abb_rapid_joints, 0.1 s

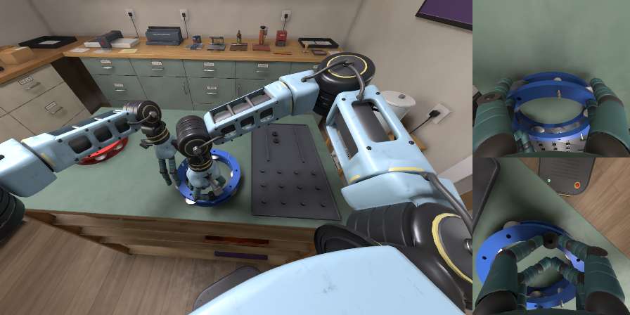R joints 107 31 -108 117 -81 75 164, 379 -66 58, 0 0 -100, -15 99 0, 17, tips 18 -17 131, 19 16 131, -19 6 127, -19 -7 127. L joints 95 9 -103 64 -68 78 14, 517 -13 47, -13 -17 -98, 79 -61 0, 112, tips 19 66 131, 19 -66 131, -19 -67 131, -19 66 131. Torso joints 679. Base. Head -26 49. Camera 120 -35 497, 59 -29 -76, -44 -90 0
T_ROB_R: MoveAbsJ [106.9,30.9,-108.3,116.7,-81.2,75.5,163.6], vmax, fine, tool0;
T_ROB_R: g_MoveTo 17.5;
T_ROB_R: Set_thumb [18.4,-17.4,130.8];
T_ROB_R: Set_index [18.6,16.3,130.5];
T_ROB_R: Set_middle [-18.6,5.6,127.2];
T_ROB_R: Set_ring [-18.6,-6.7,127.2];
T_ROB_L: MoveAbsJ [94.7,8.9,-102.8,63.9,-68.5,77.9,14.0], vmax, fine, tool0;
T_ROB_L: g_MoveTo 111.7;
T_ROB_L: Set_thumb [18.6,66.1,131.0];
T_ROB_L: Set_index [18.6,-66.1,131.0];
T_ROB_L: Set_middle [-18.6,-66.5,130.9];
T_ROB_L: Set_ring [-18.6,66.2,131.1];
Set_torso [679.3];
Set_base [0.0,0.0,0.0];
Set_head [-26.3,49.1];

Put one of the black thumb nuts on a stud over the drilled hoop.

T_ROB_R: MoveAbsJ [106.7,30.8,-108.2,116.3,-81.2,75.5,161.9], vmax, fine, tool0;
T_ROB_R: g_MoveTo 4.4;
T_ROB_R: Set_thumb [18.4,-18.4,130.8];
T_ROB_R: Set_index [18.6,17.3,130.5];
T_ROB_R: Set_middle [-18.6,6.6,127.2];
T_ROB_R: Set_ring [-18.6,-7.7,127.2];
T_ROB_L: MoveAbsJ [94.1,8.4,-103.6,63.7,-69.3,77.0,14.3], vmax, fine, tool0;
T_ROB_L: Set_middle [-18.6,-42.6,136.8];
T_ROB_L: Set_ring [-18.6,47.6,136.5];
Set_torso [678.4];
